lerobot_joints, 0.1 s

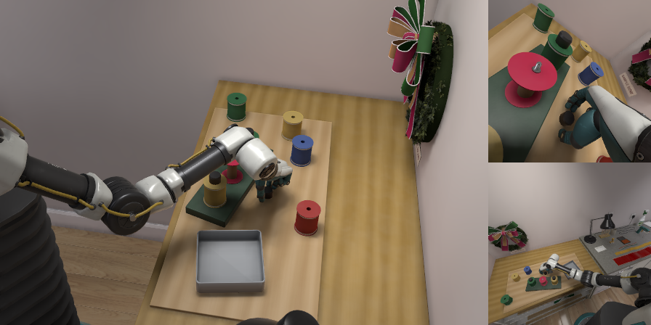R joints 36 16 62 27 -65 -25, 616 -336 907, 0 0 -100, 96 27 0, 42, tips 14 18 124, 24 75 125, 6 75 125, -10 41 62, -21 39 56. Torso joints 446. Base. Camera -198 -976 1945, 55 49 -67, 69 -73 3
{"j1.pos": 36.2, "j2.pos": 15.6, "j3.pos": 62.4, "j4.pos": 27.2, "j5.pos": -65.1, "j6.pos": -24.8, "grip.pos": 44, "thumb_x.pos": 14.5, "thumb_y.pos": 18.3, "thumb_z.pos": 124.1, "index_x.pos": 23.7, "index_y.pos": 75.4, "index_z.pos": 125.1, "middle_x.pos": 6.5, "middle_y.pos": 75.3, "middle_z.pos": 125.0, "ring_x.pos": -10.1, "ring_y.pos": 40.7, "ring_z.pos": 62.1, "little_x.pos": -21.5, "little_y.pos": 39.5, "little_z.pos": 56.0, "t1.pos": 445.9, "forward.pos": 0.0, "left.pos": 0.0, "turn_left.pos": 0.0}

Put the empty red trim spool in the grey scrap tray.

{"j1.pos": 35.7, "j2.pos": 15.3, "j3.pos": 64.5, "j4.pos": 25.1, "j5.pos": -66.0, "j6.pos": -21.1, "grip.pos": 50, "thumb_x.pos": 15.5, "thumb_y.pos": 15.5, "thumb_z.pos": 124.1, "index_x.pos": 23.7, "index_y.pos": 78.4, "index_z.pos": 125.1, "middle_x.pos": 6.4, "middle_y.pos": 78.3, "middle_z.pos": 125.0, "ring_x.pos": -10.1, "ring_y.pos": 40.6, "ring_z.pos": 63.3, "little_x.pos": -21.5, "little_y.pos": 39.4, "little_z.pos": 58.1, "t1.pos": 445.9, "forward.pos": 0.1, "left.pos": 0.0, "turn_left.pos": 0.0}
